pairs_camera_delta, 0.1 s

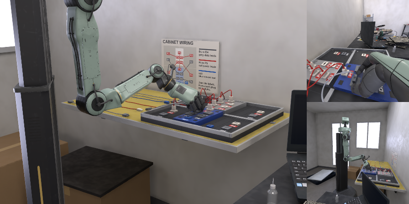R 205 23 1769, 44 63 64, 72 19 -67, 19, tips 19 30 149, 20 82 150, 8 53 89, -14 48 79. Base. Camera 531, -2 -97 -24

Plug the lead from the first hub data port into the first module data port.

position x=-3 y=-5 z=-4 grip=+1 thumb thumb_x=+1 thumb_y=-1 thumb_z=+0 index index_x=+0 index_y=+0 index_z=+0 middle middle_x=+0 middle_y=+0 middle_z=+0 ring ring_x=+0 ring_y=+0 ring_z=+0 | base forward=+0 left=+0 turn_left=+0.0
